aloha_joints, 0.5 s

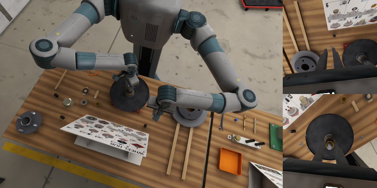R joints 99 13 -103 131 -91 77 -18, 377 0 156, 1 0 -100, -70 -71 0, 34. L joints 85 45 -80 123 90 -98 78, 505 199 202, 0 0 -100, 0 -100 0, 20. Torso joints 785. Base. Camera 781 140 1044, -39 -6 -92, -29 96 6
[1.483, 0.777, -1.388, 2.141, 1.579, -1.707, 1.361, 0.15, 1.721, 0.229, -1.797, 2.292, -1.595, 1.336, -0.312, 0.27, 0.785, 0.000, 0.000, 0.000]

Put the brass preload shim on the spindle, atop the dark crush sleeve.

[1.484, 0.777, -1.387, 2.141, 1.581, -1.709, 1.361, 0.15, 1.705, 0.220, -1.832, 2.288, -1.633, 1.317, -0.303, 0.00, 0.784, 0.000, 0.000, 0.000]
